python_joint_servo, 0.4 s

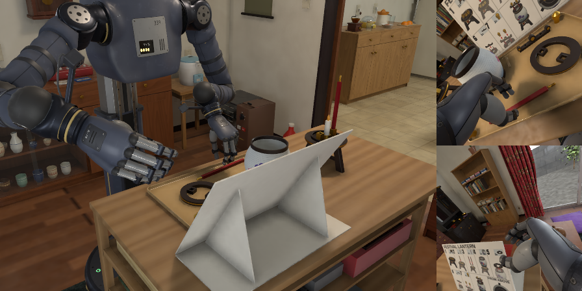R joints 44 56 -22 71 -74 55 -160, 655 -380 326, 18 86 -48, 98 -20 1, 34, tips 15 23 125, 21 71 125, 4 71 125, -12 72 122, -28 74 109. L joints 4 25 -51 129 -10 -87 52, 361 74 50, 0 0 -100, -100 6 0, 31, tips 15 -24 125, 23 -70 125, 6 -70 125, -10 -40 66, -22 -39 60. Torso joints 757. Base. Camera 1157 -755 618, -64 65 -41, 71 70 1
right.servo_j([0.762, 0.976, -0.390, 1.238, -1.290, 0.963, -2.798])
right.gripper.move(0.034)
right.move_thumb(0.015, 0.023, 0.125)
right.move_index(0.021, 0.071, 0.125)
right.move_middle(0.004, 0.071, 0.125)
right.move_ring(-0.012, 0.072, 0.122)
right.move_little(-0.028, 0.074, 0.109)
left.servo_j([0.070, 0.444, -0.897, 2.243, -0.181, -1.525, 0.915])
left.gripper.move(0.031)
left.move_thumb(0.015, -0.024, 0.125)
left.move_index(0.023, -0.070, 0.125)
left.move_middle(0.006, -0.070, 0.125)
left.move_ring(-0.010, -0.040, 0.066)
left.move_little(-0.022, -0.039, 0.060)
torso.move(0.757)
base.move(0.000, 0.000, 0.000)

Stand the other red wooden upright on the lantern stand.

right.servo_j([0.763, 0.975, -0.390, 1.237, -1.290, 0.964, -2.799])
right.move_thumb(0.015, 0.022, 0.125)
right.move_little(-0.027, 0.074, 0.109)
left.servo_j([0.035, 0.451, -0.908, 2.154, -0.215, -1.415, 0.947])
left.gripper.move(0.016)
left.move_thumb(0.015, -0.033, 0.125)
left.move_index(0.023, -0.063, 0.125)
left.move_middle(0.006, -0.061, 0.125)
left.move_little(-0.021, -0.039, 0.060)
